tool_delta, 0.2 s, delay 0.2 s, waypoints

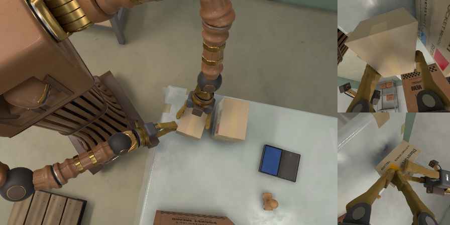R 17 888 122, 82 47 33, 32 -85 41, 0. L 92 878 145, -14 90 -40, 94 0 -34, 94. Camera 985, 0 98 19, 100 0 0

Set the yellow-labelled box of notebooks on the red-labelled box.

R488542479496495501501 L479498455501500500490
